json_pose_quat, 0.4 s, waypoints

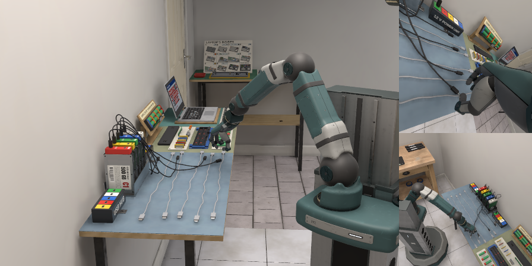R -96 -581 55, -11 3 -99, -13 -99 -1, 15, tips 17 27 106, 17 70 107, 6 44 74. Base. Camera 1325 566 681, -72 -64 -29, -66 75 -2
{"arm": {"position": [-0.096, -0.581, 0.055], "rotation": [0.010, -0.996, 0.063, 0.056], "gripper": 0.015, "thumb": [0.017, 0.027, 0.106], "index": [0.017, 0.070, 0.107], "middle": [0.006, 0.044, 0.074]}, "base": [0.000, 0.000, 0.000]}

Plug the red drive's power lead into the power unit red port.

{"arm": {"position": [-0.097, -0.581, 0.057], "rotation": [0.006, -0.996, 0.067, 0.055], "gripper": 0.010, "thumb": [0.018, 0.029, 0.107], "index": [0.017, 0.065, 0.107]}}
